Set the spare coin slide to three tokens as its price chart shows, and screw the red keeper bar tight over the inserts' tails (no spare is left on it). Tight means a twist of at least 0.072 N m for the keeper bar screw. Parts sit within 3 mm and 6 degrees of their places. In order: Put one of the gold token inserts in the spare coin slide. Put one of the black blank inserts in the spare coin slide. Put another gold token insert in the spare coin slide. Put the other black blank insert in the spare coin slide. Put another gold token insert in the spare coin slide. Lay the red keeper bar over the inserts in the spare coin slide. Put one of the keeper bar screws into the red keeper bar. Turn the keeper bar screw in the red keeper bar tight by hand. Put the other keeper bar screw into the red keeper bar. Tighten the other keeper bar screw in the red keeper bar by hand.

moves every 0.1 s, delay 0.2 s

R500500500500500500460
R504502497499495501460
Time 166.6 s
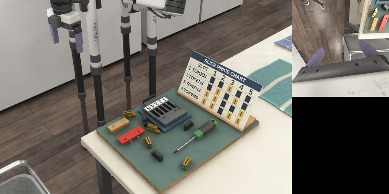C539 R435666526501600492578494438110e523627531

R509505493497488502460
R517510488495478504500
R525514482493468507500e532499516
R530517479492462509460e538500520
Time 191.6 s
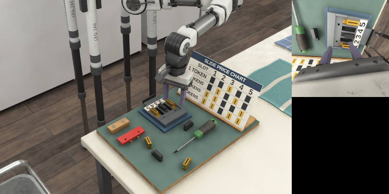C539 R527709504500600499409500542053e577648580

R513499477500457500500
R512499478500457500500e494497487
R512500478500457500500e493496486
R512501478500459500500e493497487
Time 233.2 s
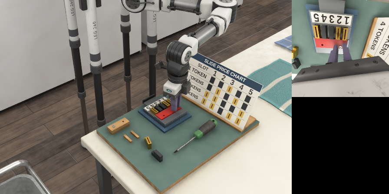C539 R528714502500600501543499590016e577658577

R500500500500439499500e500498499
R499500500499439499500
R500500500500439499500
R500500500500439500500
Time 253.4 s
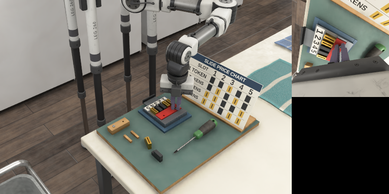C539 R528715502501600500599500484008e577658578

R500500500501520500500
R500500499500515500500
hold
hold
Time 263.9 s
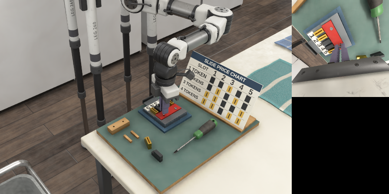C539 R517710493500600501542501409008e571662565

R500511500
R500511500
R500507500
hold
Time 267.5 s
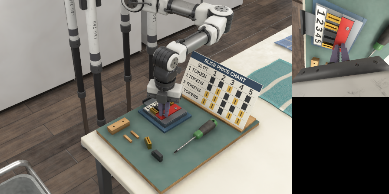C539 R517715493501600500595500469008e571661565

hold
hold
hold
hold
R500499500500496500500
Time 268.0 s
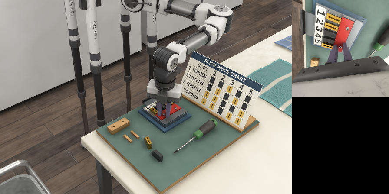C539 R517715493501600501595500470016e571661565

R500499500500475500500e501499501
R500500500500453500500
R500500500500442500500e500500500
R500499500500440500500
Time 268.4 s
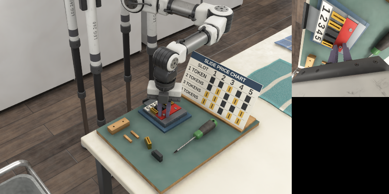C539 R517715493501600501600500494016e571661565

R500500500500439499500e500500500
R500501500500439499500
R500500500500439499500e500500500
R500500500500439500500e500499500
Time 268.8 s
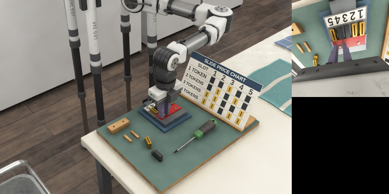C539 R517715493500600501568499573016e571661565

R500499500500439500500
R500500500500439499500e500501500
R500500500500439499500
R500500500500440499500e500500500
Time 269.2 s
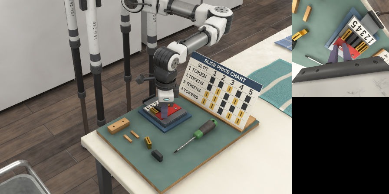C539 R517714493500600501486499599016e571662565

R500500500500440499500
R500500500500439499500e501499501
R500500500499439500500
R500500500500439500500e500500500
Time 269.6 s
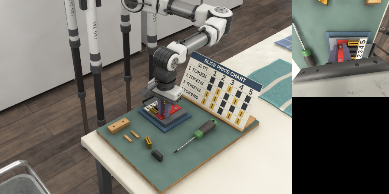C539 R517715493500600501414500552016e571662565

R500500500500439500500
R500500500500439499500e500500500
R500500500500439499500
R500500500500440499500e500501500
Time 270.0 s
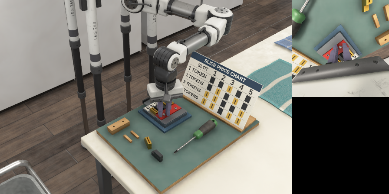C539 R517715493500600501406500465016e571662565

R500501500500440500500e500500500
R500500500500439500500
R500500500500439500500e500501500
R500500500500443499484
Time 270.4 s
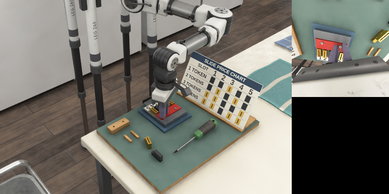C539 R517715493500600501468501405016e571663565

R500500500500464499500
R500500500500486500500
hold
hold
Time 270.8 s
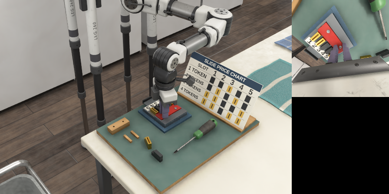C539 R517715493500600501532501405010e571663565

hold
R500500500500505500500
R500500500500525500500
R500500500500546500500e500498500
R500500500500557501500
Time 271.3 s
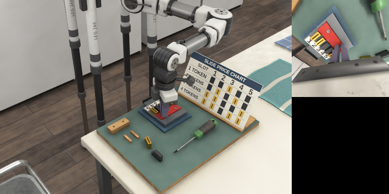C539 R517715493500600501530501405008e571664565

R500500500500559501500e501495501
R500500500500560501500
R500500500500560500500
R500500500500559500500e500498500
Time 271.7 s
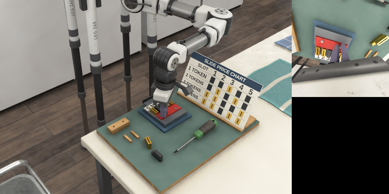C539 R517715493500600501457501410008e571663565

R500500500500559500500
R500500500500560501500e500497500
R500500500501560501500
R500500500500560500500
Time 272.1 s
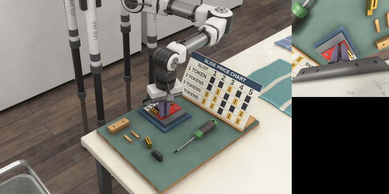C539 R517715493501600500403501475008e571662565

R500500500500560500500e500499500
R500500500500559501500
R500500500500559501500e500498500
R500500500500560501500
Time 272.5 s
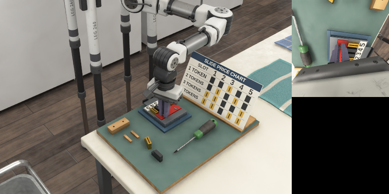C539 R517715493501600501419500559008e571662565

R500500500500560500500e500498500
R500500500500560500500
R500500500500560500500e501497501
R500500500501559501500
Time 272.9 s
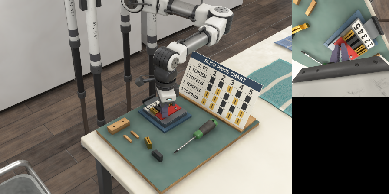C539 R517715493500600500493500600008e571662565

R500500500501559501500e500499500
R500500500500560501500
R500500500500560500500e500499500
R500499500500560500500
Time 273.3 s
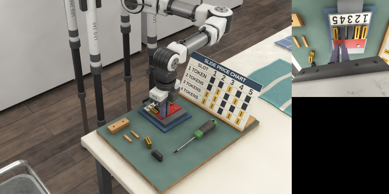C539 R517715493500600501572499569008e571661565

R500499500500556501500e500498500
R500499500500541501500
R500499500500523500500
R500499500500510500500
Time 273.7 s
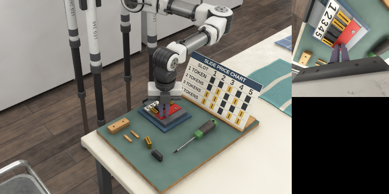C539 R517715493500600501600500490008e571661565

hold
hold
hold
hold
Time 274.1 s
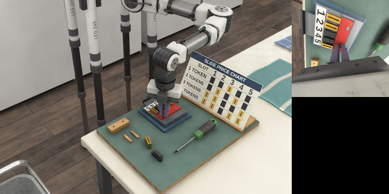C539 R517715493500600501595500469008e571661565

hold
hold
hold
R500498500500500500510
R500498500500500500508
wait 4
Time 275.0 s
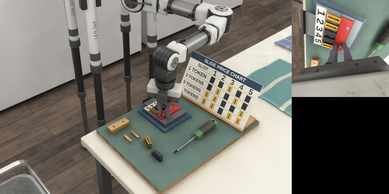C539 R517714493500600501595500469016e571661565

R500501501500486500500
R500501501500463500500e500500500
R500500500500446500500
R500500500500440499500e501498501
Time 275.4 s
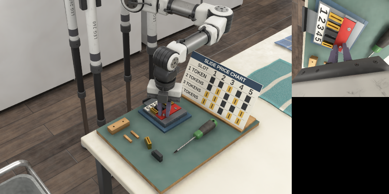C539 R517714493500600501599500484016e571661565

R500500500500439499500
R500500500500439499500e500500500
R500500500500439500500
R500500500500440500500e500499500
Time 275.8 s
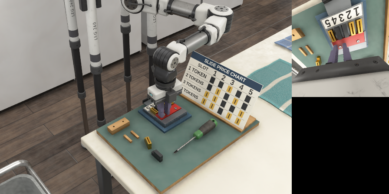C539 R517714493500600501576499565016e571661565

R500500500500440499500
R500500500500439499500e500500500
R499500500500439499500
R500500500500439499500e500500500
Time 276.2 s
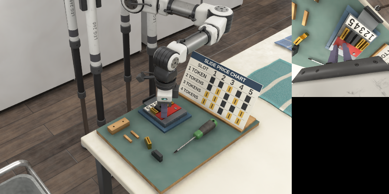C539 R517714493500600501498499600016e571661565

R500500500499439499500
R500500500499439500500e500499500
R500500500500439500500
R501500500500439500500e500499500
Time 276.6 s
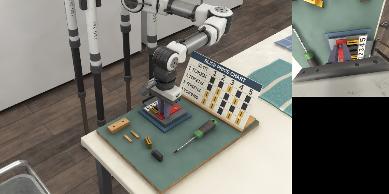C539 R517714493501600500420500561016e571662565

R500500500500440500500
R500500500500440499500
R500500500500439499500e500501500
R500500500500439500500
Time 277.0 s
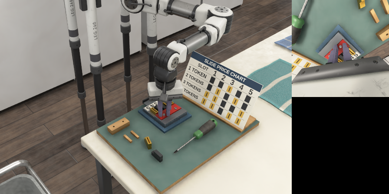C539 R517714493500600501403500477016e571662565

R500500500500439500500e500499500
R500500500500439500500
R500500500500439499500e500501500
R500500500500440499500
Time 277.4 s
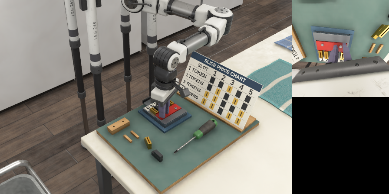C539 R517714493500600501458501409016e571662565

R500500500500453499484e500501500
R500500500500476500500
hold
hold
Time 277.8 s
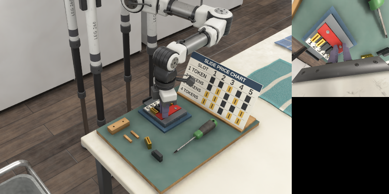C539 R517714493501600501530501405016e571663565

hold
hold
hold
hold
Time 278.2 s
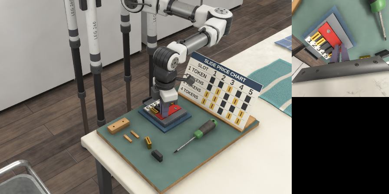C539 R517714493500600501532501405008e571663565

R500500500500513500500
R500500500500536500500e501497501
R500500500500553501500
R500500500500559501500e500498500
R500500500500560500500
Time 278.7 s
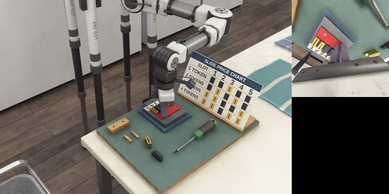C539 R517714493500600501498501400008e571663565

R500500500500559500500e500498500
R500500500500559500500
R500500500501560501500e501497501
R500500500501560501500
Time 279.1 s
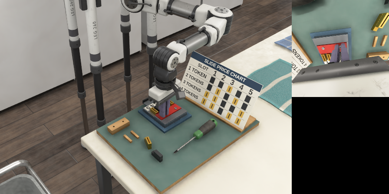C539 R517714493500600500423501437008e571662565

R500500500500560500500
R500500500500560500500e500499500
R500500500500559500500
R500500500500559501500e500498500
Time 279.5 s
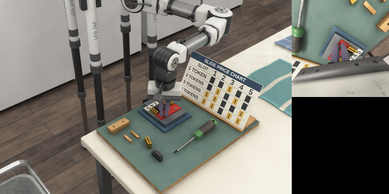C539 R517714493500600501402500519008e571662565

R500500500500560501500
R500500500500560501500e500498500
R500500500500560500500
R500500500500559500500e501497501
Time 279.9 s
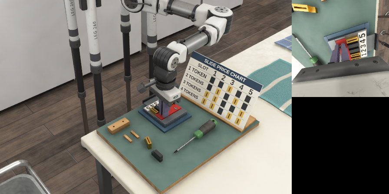C539 R517714493500600501452499588008e571662565

R500500500500559500500
R500500500500560501500e500499500
R500500500500560501500
R500500500500560501500
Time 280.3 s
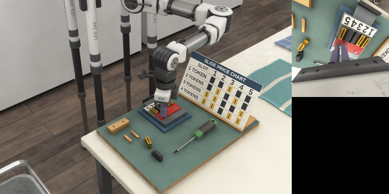C539 R517714493501600501536499593008e571661565

R500500500500560500500e500499500
R500500500500559500500
R500500500500559500500e500498500
R500500500500550501500
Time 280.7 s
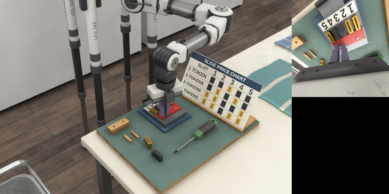C539 R517714493500600501595499532008e571661565

R500500500501532501500
R500500500500515500500
R500500500500506500500
hold
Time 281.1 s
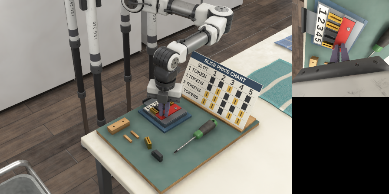C539 R517714493500600501596500472008e571661565

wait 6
R500501500500500500510
R500501500500500500509
hold
hold
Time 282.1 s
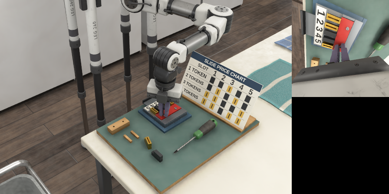C539 R517714493500600501595500469008e571661565

hold
hold
R500499500500486500500e500497500
R500499500500463500500
R500500500500446499500e501499501
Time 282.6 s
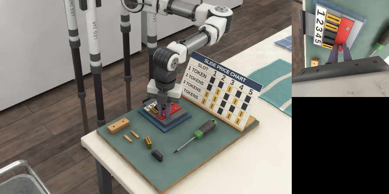C539 R517715493500600501595500469017e571661565

R500501500500440499500
R500500500500439499500e500500500
R500499500500439500500
R500500500500439500500e500499500
